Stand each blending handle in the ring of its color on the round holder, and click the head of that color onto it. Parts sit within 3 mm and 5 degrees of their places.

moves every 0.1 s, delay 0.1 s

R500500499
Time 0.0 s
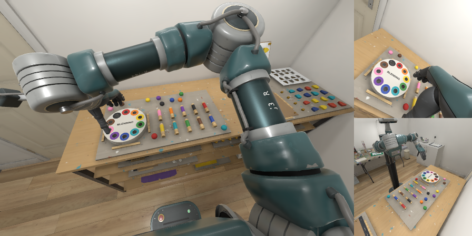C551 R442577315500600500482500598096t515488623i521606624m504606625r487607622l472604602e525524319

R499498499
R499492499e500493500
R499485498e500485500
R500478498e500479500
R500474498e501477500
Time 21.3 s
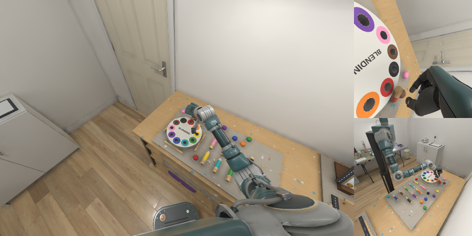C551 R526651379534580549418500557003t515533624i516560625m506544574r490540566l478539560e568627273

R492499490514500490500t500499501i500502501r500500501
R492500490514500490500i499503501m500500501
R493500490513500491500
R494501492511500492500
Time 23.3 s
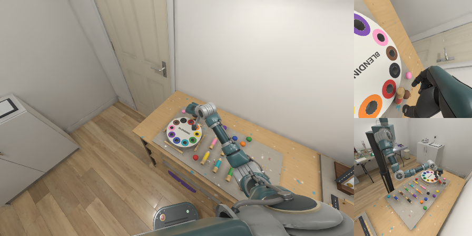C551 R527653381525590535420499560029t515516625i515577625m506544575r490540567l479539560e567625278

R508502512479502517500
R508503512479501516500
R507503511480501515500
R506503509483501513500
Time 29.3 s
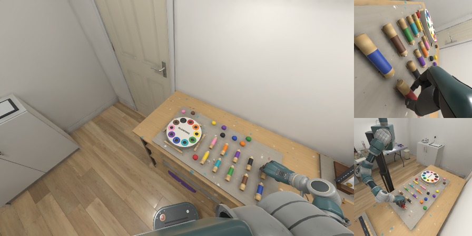C551 R618670296526589537418500557008t515531625i515563626m506545563r490543556l478542551e582614200

R499501500
hold
hold
hold
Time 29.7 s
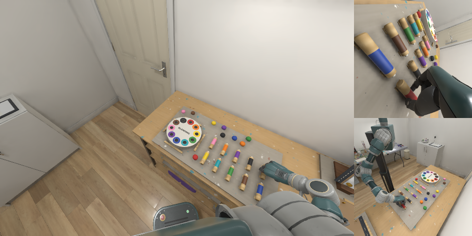C551 R618671296526589537418500557008t515531625i515563626m506545563r490543556l478542551e582614201

Rt501505499i501495499
Rt501500500i500499500
Rt500499500i500501500
Rt500498500i500501500
Rt500498500i500502500
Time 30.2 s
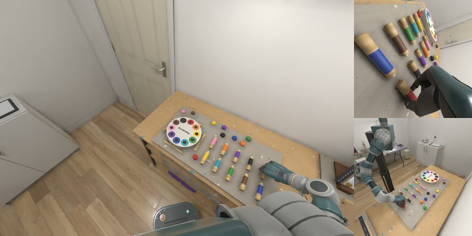C551 R618671296526589537418500557010t515529625i515564626m506545563r490543556l478542551e582614201

Rt500497500i500503500
Rt500493500i500507500m500499504r500500503l500499503
Rt500488499i500512499r500499504
Rm500500506r500498507l501498506
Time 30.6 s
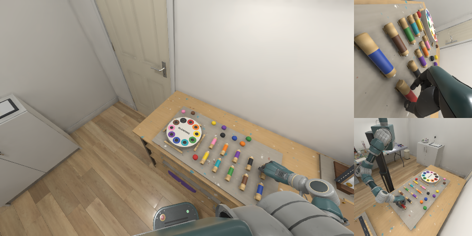C551 R618671296526589537418500557018t515524625i515570626m506544565r490542558l478541552e582614201

Rt500494500m500500506l500499503
Ri500501500m500500506r500501503l500500503
Rm500499505r500500502l500500502
Rm500500503r500500502
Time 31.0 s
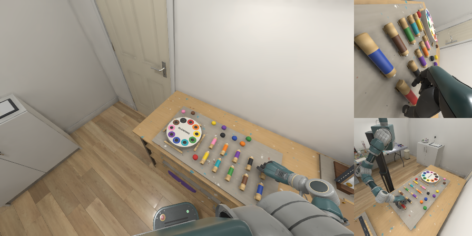C551 R618671296526589537418500557030t515516625i515577625m506544572r490541563l478540557e582614201

hold
R499497501498500501500r500499501l501500501
R500494501493500504500
R501489502488500508500r500500501l501499501
R502485503483500512500
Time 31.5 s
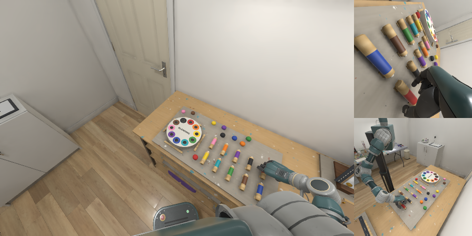C551 R618670296524591534418500557030t515516625i515577625m506544574r490540566l479540559e584613202

R503485507480500514500
R506488512477500516500
R508491516476500516500
R510493519476500516500
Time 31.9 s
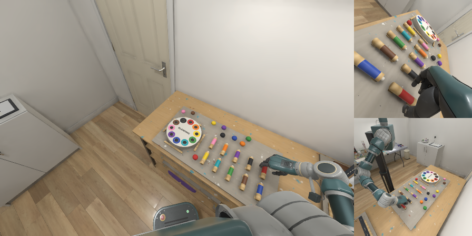C551 R619665297505600508418500557030t515516625i515577625m506544574r490540566l479539560e598606213

R510495519477500515500
R510495518479500514500
R508496514483500511500
R506497510488500508500
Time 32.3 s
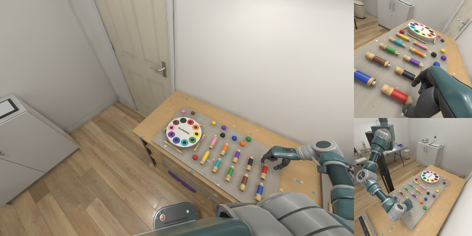C551 R622663303483595475418500557030t515516625i515577625m506544574r490540566l479539560e609600238

R503498505493500505500
R501498501497500502500
hold
hold
